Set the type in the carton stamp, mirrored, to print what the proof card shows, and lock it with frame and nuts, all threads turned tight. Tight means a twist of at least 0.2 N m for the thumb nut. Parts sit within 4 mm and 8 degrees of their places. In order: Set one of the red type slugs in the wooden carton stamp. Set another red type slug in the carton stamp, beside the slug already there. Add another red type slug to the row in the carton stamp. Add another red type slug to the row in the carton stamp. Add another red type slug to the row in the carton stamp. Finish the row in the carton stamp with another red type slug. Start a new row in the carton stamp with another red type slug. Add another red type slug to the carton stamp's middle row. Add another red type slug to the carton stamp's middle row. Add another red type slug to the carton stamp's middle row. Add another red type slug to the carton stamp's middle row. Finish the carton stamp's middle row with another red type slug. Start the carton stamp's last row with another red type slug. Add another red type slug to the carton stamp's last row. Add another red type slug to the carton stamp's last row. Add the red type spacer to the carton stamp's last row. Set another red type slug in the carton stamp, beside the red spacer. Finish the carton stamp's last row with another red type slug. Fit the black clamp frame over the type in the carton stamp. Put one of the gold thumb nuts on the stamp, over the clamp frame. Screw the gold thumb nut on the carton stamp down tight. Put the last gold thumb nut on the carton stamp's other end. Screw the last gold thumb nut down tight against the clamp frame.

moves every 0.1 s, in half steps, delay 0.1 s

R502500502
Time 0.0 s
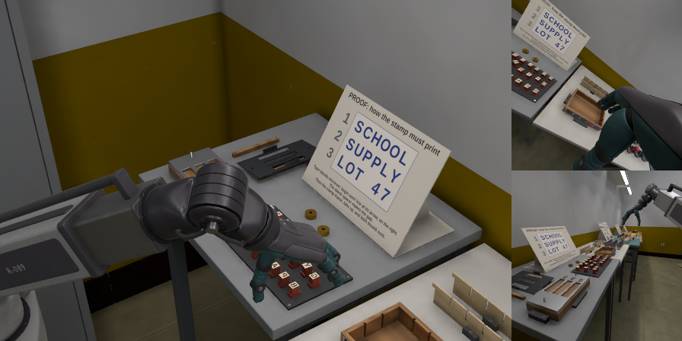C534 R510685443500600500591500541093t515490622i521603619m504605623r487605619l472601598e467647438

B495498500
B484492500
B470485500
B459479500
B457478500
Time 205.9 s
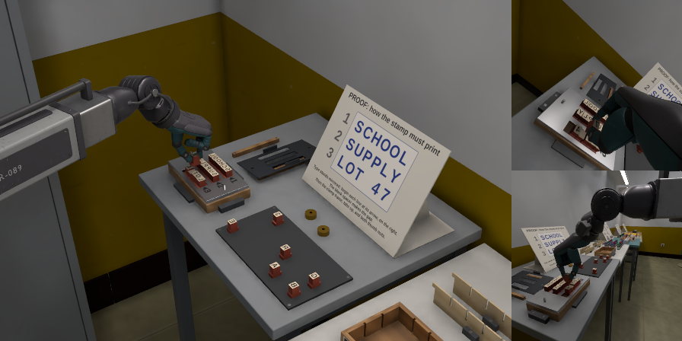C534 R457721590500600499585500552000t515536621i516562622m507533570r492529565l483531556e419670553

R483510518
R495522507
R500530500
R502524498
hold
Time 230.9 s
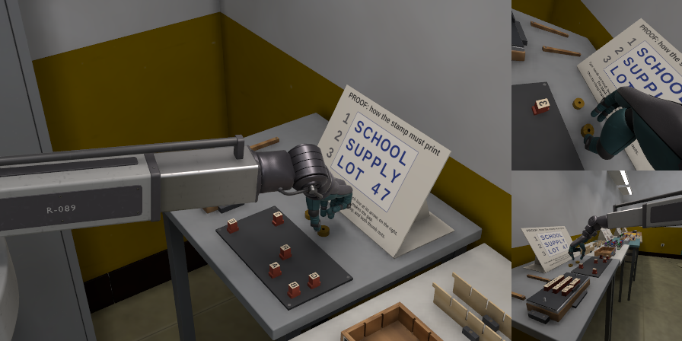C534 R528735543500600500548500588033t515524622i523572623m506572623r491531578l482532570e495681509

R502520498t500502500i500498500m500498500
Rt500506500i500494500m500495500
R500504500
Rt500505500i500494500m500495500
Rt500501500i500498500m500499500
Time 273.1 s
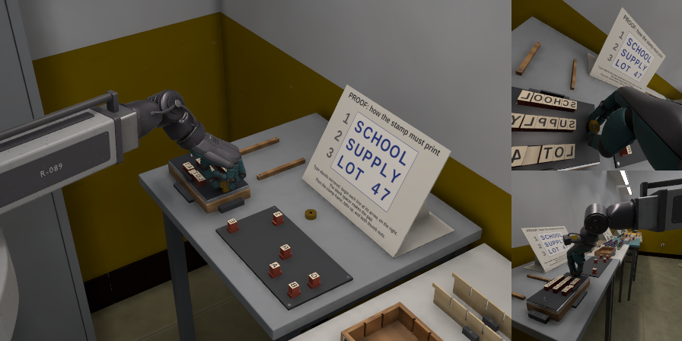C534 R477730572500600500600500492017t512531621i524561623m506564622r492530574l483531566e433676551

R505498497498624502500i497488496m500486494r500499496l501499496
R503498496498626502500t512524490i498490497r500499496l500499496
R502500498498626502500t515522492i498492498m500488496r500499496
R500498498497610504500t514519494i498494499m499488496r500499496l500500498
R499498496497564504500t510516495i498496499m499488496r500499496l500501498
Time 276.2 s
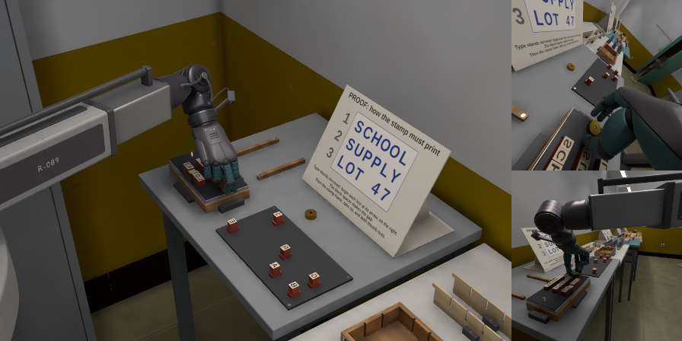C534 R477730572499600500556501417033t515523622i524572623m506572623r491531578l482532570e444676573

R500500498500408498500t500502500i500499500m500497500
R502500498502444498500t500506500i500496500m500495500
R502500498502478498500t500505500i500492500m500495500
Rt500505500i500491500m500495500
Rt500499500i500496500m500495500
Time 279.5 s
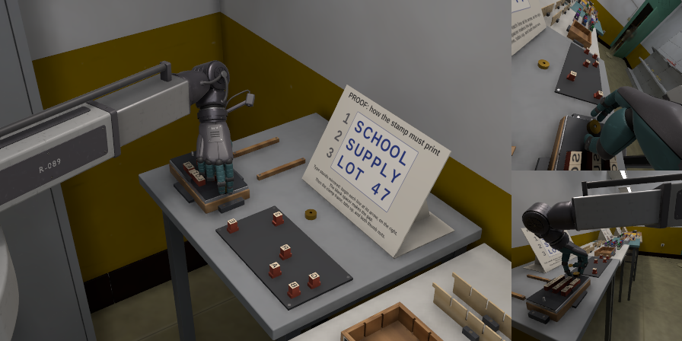C534 R477730572500600500510500400033t515524622i524572623m507572623r491531578l482532569e455677580

R502490498
R502480500l500500501
R504474499
R513476496
R526486490500498500500
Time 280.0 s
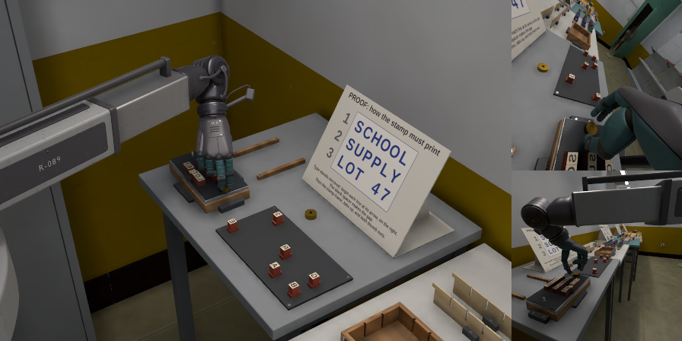C534 R477726572500600500510500401033t515524622i524572623m507572623r491531578l482532570e455674580

R543494484500492500500
R561498481500488500500
R578500475500488500500
R587500472500486500500
R591500471500484500500
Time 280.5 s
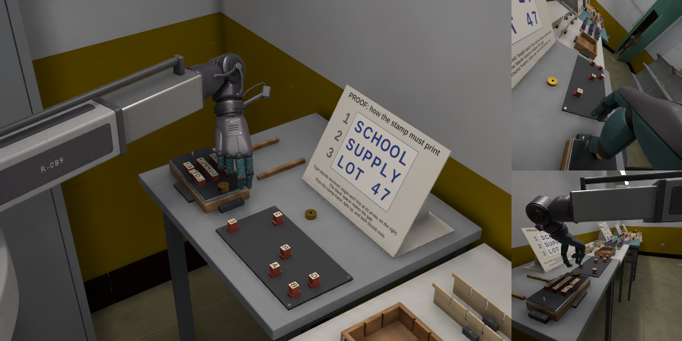C534 R490724568500600500517500401033t515524622i524572623m507572623r491531578l482532570e464672577

R591500471500484498500
R591500469500484498500
R587500470500484498500
R579498473500486498500
R564500477500490498500
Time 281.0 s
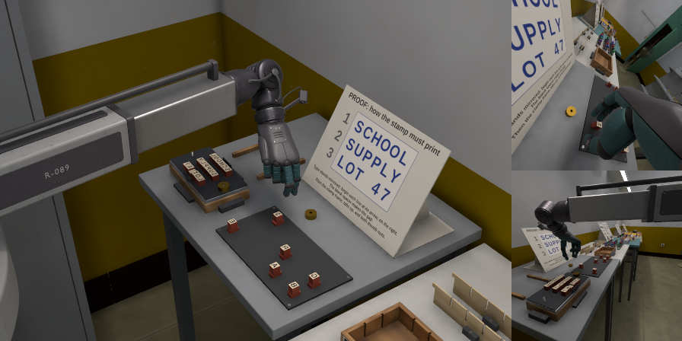C534 R513724560499600500531500405033t515524622i524572623m507572623r491531578l482532570e482672570

R545506484500492498500
R528514490
R515526496
R508536497500498500500
R502540498
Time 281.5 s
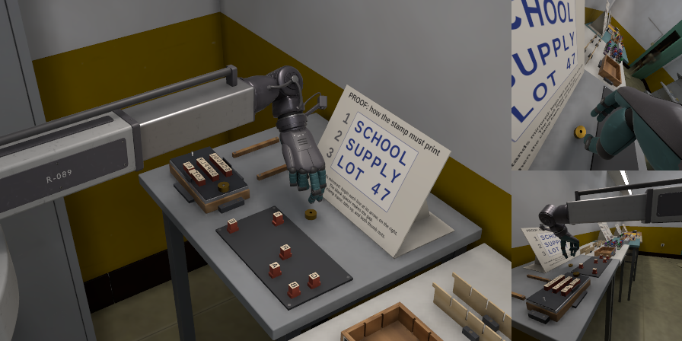C534 R523727557500600500536500407033t515524622i524572623m507572623r491531578l482532570e490675567

R500534498
R500520498
R502508498
hold
hold
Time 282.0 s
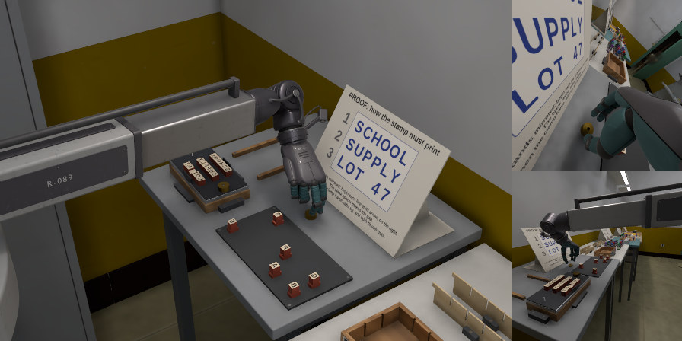C534 R523734557500600499537500407033t515524622i524572623m507572623r491531578l482532570e490681566

R502512498
R504526499
R504528499
R504520501t500502500i500498500m500498500
Rt500505500i500494500m500495500
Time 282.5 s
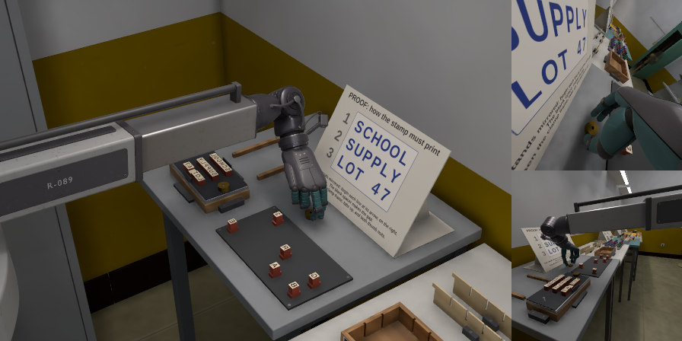C534 R524738557500600499537500407033t515524622i524572623m507572623r491531578l482532570e491684567

Rm500495500
R500500498t500505500i500494500m500495500
R500500498502500500500t500504500m500496500
Rt500507498i499496499m499496499r500500499l501500500
Rt501516494i499492498m499491496r500499496l501499497
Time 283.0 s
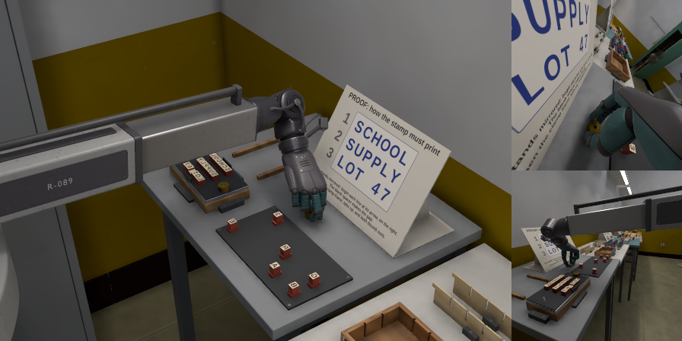C534 R524739557500600500537500407021t516529622i524564623m507566623r491531578l482532570e491685566

Rt502521491i498490497m499488495l502499496
Rt501517493i499492498m500490496r500499496
Rt500511497i499495499m500491497r500499496l502499496
Rt499510497r500499496l501499496
Rr500499496l501499496
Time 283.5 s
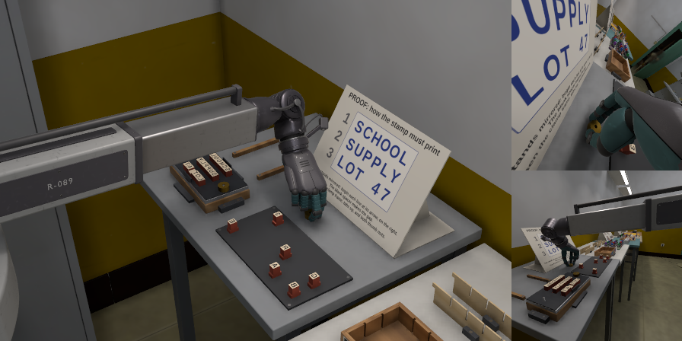C534 R524739557500600500537500407017t516532621i524562622m506566623r491530574l483531565e491685566

R502498498i499496499m500492497r500499496l501499496
R502486498t499510497i500497499m500493497r500499496
R500472498t499509497r500499496l500500498
R500454498m500493498r500499496
R500442500500498500500r500500496l500501499
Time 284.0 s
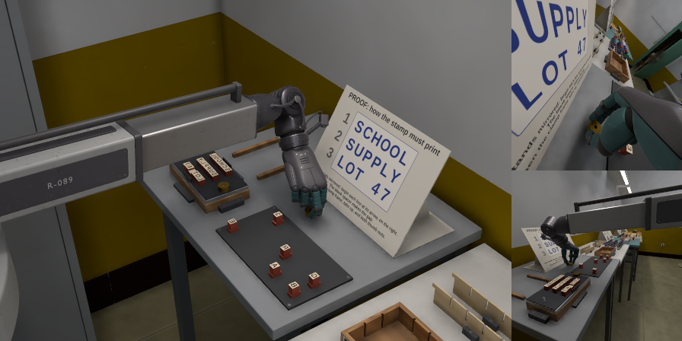C534 R524735557500600500537500407017t515531622i524561622m506566623r492528569l484530559e490680566

R493440503500488500500r500500496l500501499
R487452508500476500500
R477472517500460500500
R466490523500444500500
R455498532500422498500t500510497m500492497r500501497l501501500
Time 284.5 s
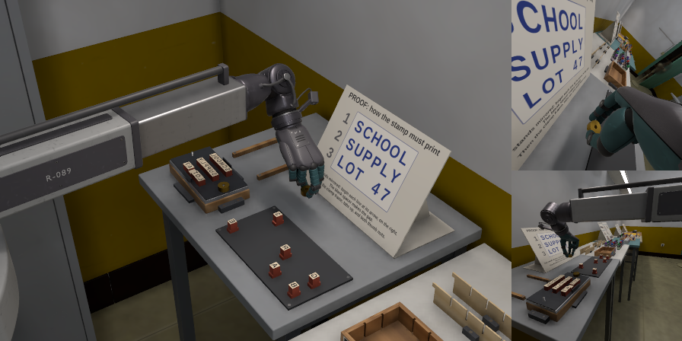C534 R521724559500600500552500415018t515531621i524561622m506566623r492528566l483530557e484672565

R446500537502406498500t500511497m500491497
R440500540502398500500t501513496i499496499m499490496
R439500542502396500500i499495499l500500501
R439500544502396500500
R439500542502398500500i499496499
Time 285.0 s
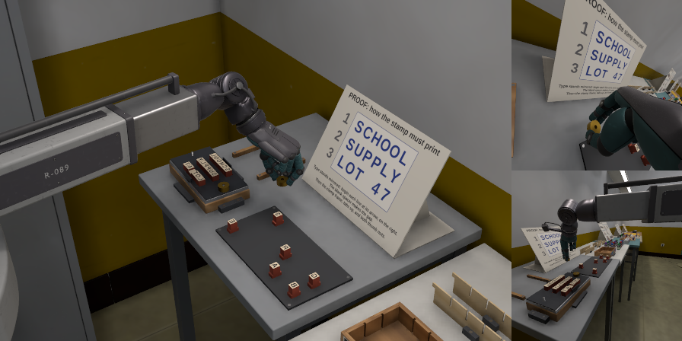C534 R507724569499600499598500480017t516531622i524561622m506565623r492529564l483531556e461672555

R439500542502398500500
R439500542504396501500
R441500542504396501500
R442500540504396503500
R441500542504396503500
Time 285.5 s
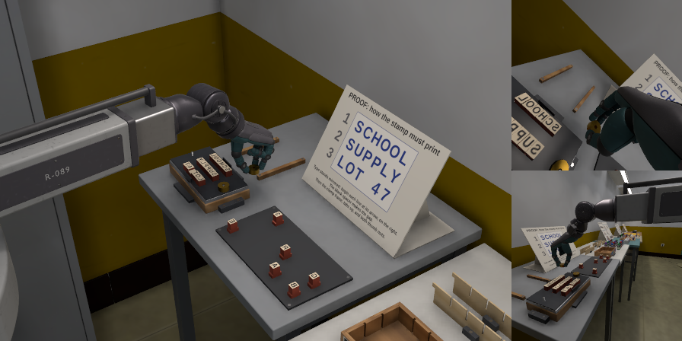C534 R491724581500600499575501566017t516531622i524561622m506565623r492529564l483531556e453672544

R441498544504396503500t499512496
R441498544504396503500
R441500542502396502500
R441500542501396504500
R441500544501396504500
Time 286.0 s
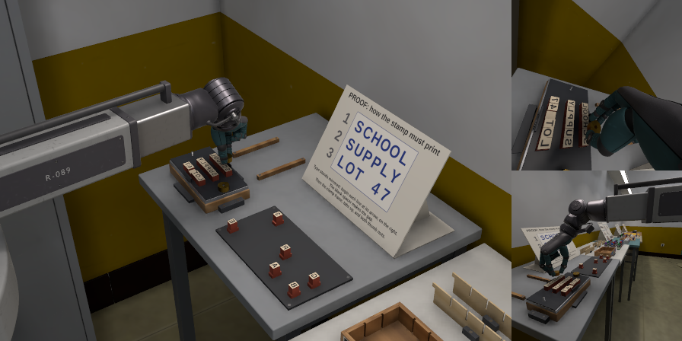C534 R473724593502600499482501598017t515531622i524561622m506565623r492529564l483531556e463672553

R441498544501396504500
R443498542499398504500
R450498535499412504500
R461500529500428502500
R473500518500450502500
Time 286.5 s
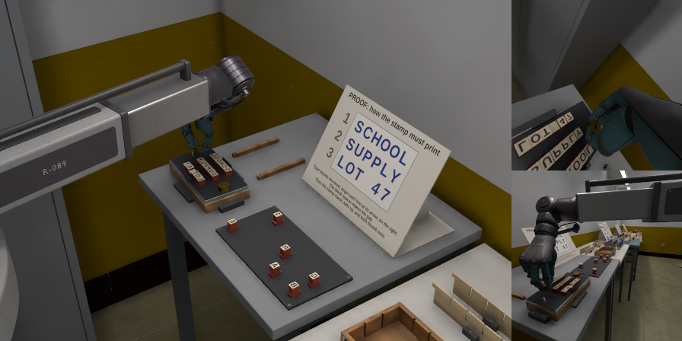C534 R460724603501600500417501556017t515531622i524561622m506565623r492529564l483531556e467672573

R484502512500470502500
R493506505500484502500
R498508502500492502500t499508497i499499500m501493497
hold
hold
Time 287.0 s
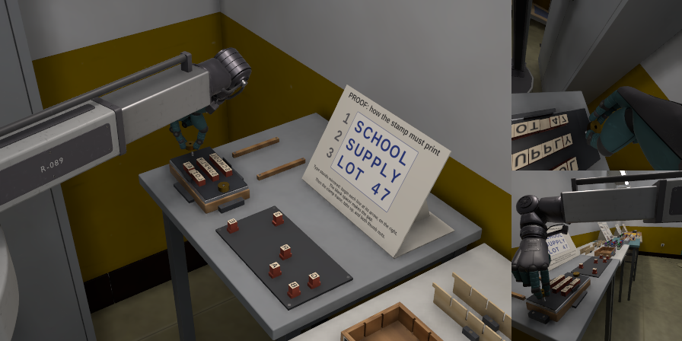C534 R455725606500600500405500531017t515531622i523561622m506565623r492529564l483531556e466673582

R502500498i500497500
hold
R502500498500498500500t499510497
R507504497500484500500t499509497
R509508495500470500500t500508498i499499500
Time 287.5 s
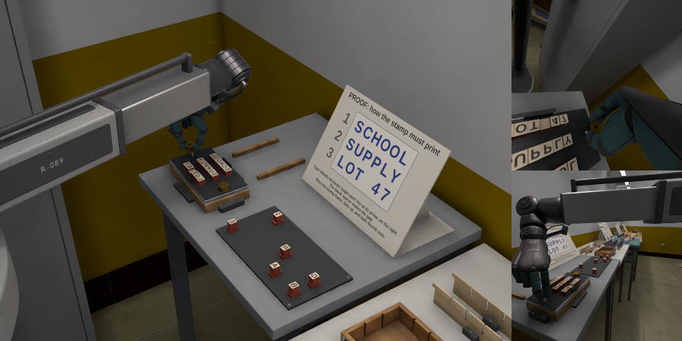C534 R455726606500600500404500530018t514530621i524561623m507566623r492529564l483531556e466674583

R508508497500462500500m499493498
R504506499498460500500t500507498
R504504499498460500500i500499500
R504502499500464500500m500494498
R502502498500476500500
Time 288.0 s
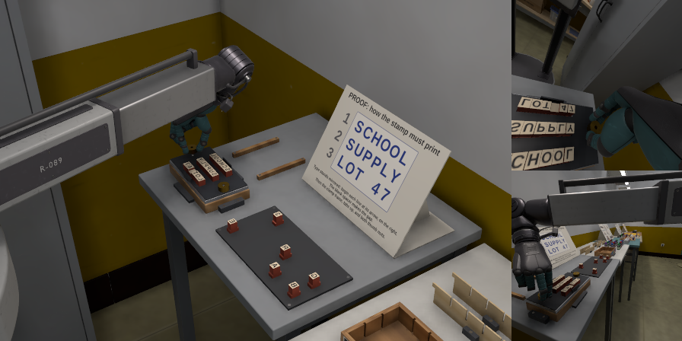C534 R456727606500600500400500499018t514530622i523561623m506565623r492529564l483531556e468675591

Rt500506499
Ri500501500m500495498r499500500l501500502
R500500498l501500503
Rt501506498r500500501
R502502498t501505499r500500501l501500504
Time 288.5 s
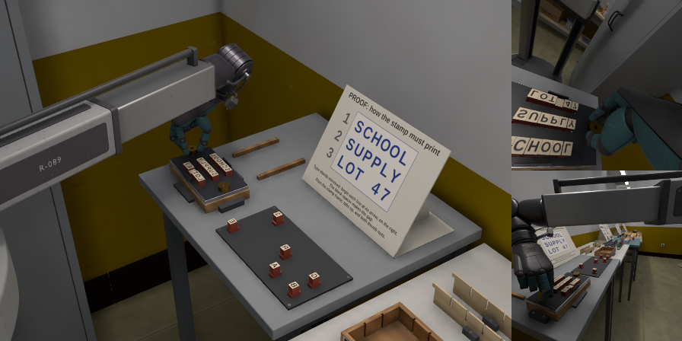C534 R456728605501600500401500488019t514530622i523562623m506566623r492529565l483531557e467675593

R504506499t500504499r500500501
R502508498i500499500
Rl500500503
Rr500501500
Rt501505499i500499500
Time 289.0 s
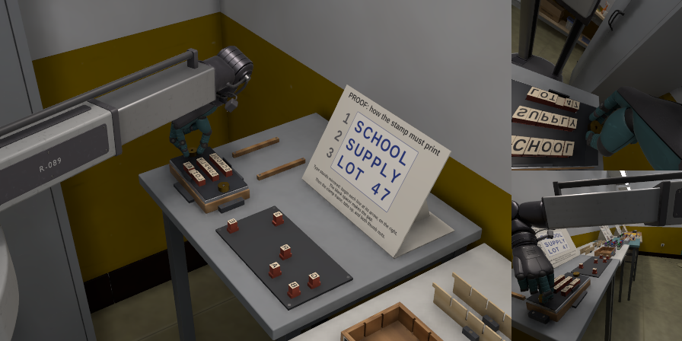C534 R456729606501600500401500489019t515530622i524562623m506566623r492529568l483531560e467676593

Rt501505498r500500499l501500501
R502500498500508500500t501506498i500498499r500500498l501500500
R500500498500550500500t501507498r500500497l501500499
R498500500500596500500t501509498m500493498r499500496l501500498
R498498500500620502500t501513496i499495499m499491497
R498498500502624502500t502516495i498493499m499489496r500500496l501500498
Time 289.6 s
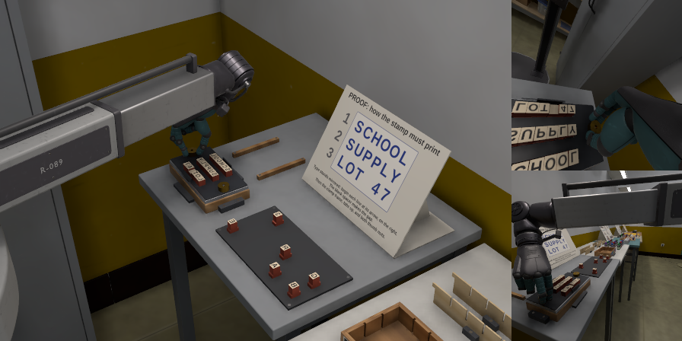C534 R456729606501600499403501522018t515530622i524561622m507566623r492530567l483531560e467676585

R498500500502626500500
R500500502502626498500t501515495
R500500502500626498500t501512496i499495499m500491497
R502500502502624500500t500510497i500497499m500492497r499500498
R502502502502618498500t500508498i500498500m500493498
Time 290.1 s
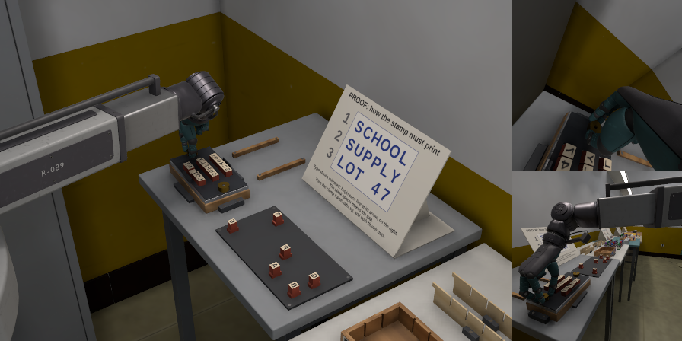C534 R455729606500600498478502598017t515531622i523560622m506565623r493529564l483531557e449676562

R504502503500612498500t500506498i500499500m500494498
R504502501500610498500t500504499r500500499
R504502501500610498500i499499500m500495499r500500501l501500502
R506502501498612498500t500503499r499500502l501500504
R506502501498618498500m500495498r499500503
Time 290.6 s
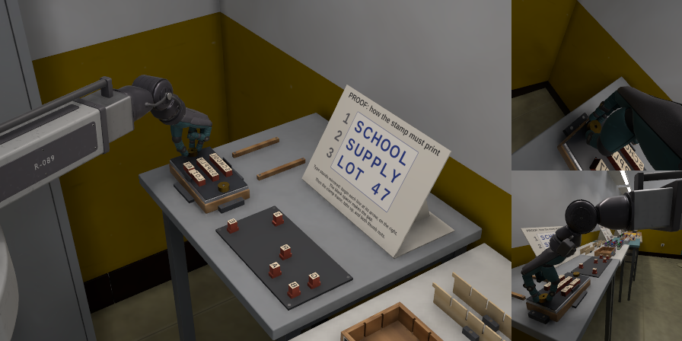C534 R455729608498600500578501563018t515531622i524562623m507566623r492529565l483530558e423676567

R506502499498624498500l501501504
R508502499498626498500t499505499
R508502497496626497500t499507498i500497499m499494498l501501501
R507500497496626499500t499509497r500500497l501500499
R505500497496626501500t500510497m500494498r500500496l501500498
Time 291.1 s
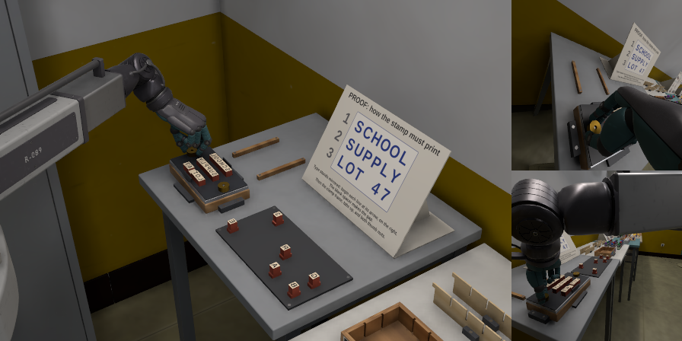C534 R457729608500600502595501469019t515529622i523561623m507565622r492529569l483531561e419676589

R505500495496624501500t500513496i499496499m500492498l501500498
R505500495496602501500t500507498i499498500m500496499r500500499
R505498497498556502500t500501500i500499500m499500500r500500502l500500502
Rt500499500i500501500m500501500l500500502
Ri500502500
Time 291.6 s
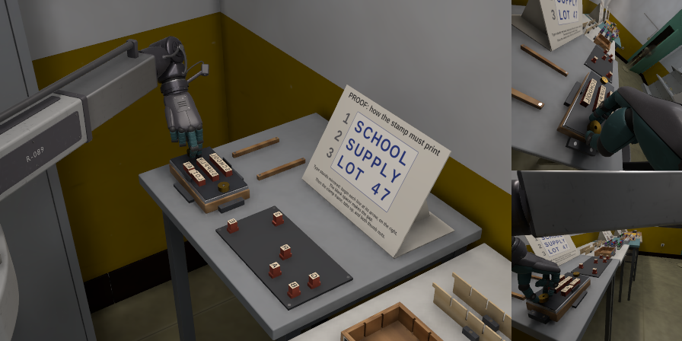C534 R457729607501600501534500406019t515529622i524561623m506565623r492529567l483531559e433676609

Rt500499500i500502500m500501500
Rt500499500i500502500m500502500
Rt500496500i500504500m500505500
Rm500503500
Ri500504500r500500502l500500502
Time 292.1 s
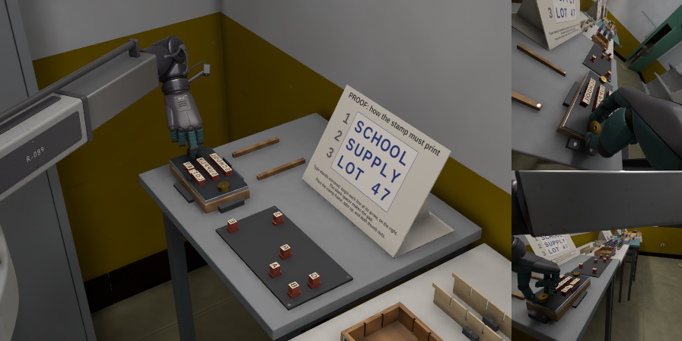C534 R457729607500600500533500406025t515526622i524564623m506568623r492529568l482531560e434676609

Ri500504500m500501500r499500503l500500505
Ri500504500l500500505
Rr500501503l501500505
Rr500501503l501500504
Ri500501500r500501503l501501504
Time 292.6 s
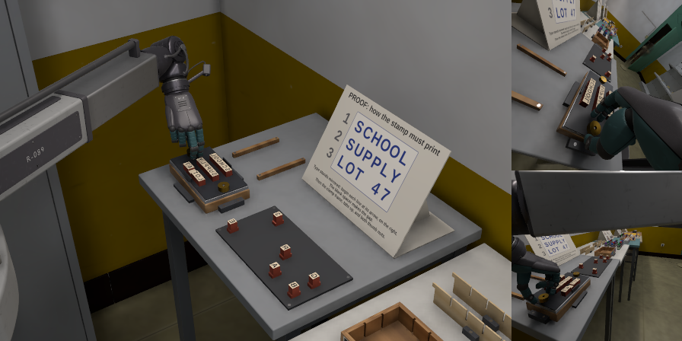C534 R457729607500600500533500406032t515524622i524570623m506571623r492530572l482530565e434676609

Rr499501503
Rr500501503l500501502
Rl500501502
R500500500500478500500r500500501
R498500500500432500500l500501502
R496500499500392500500
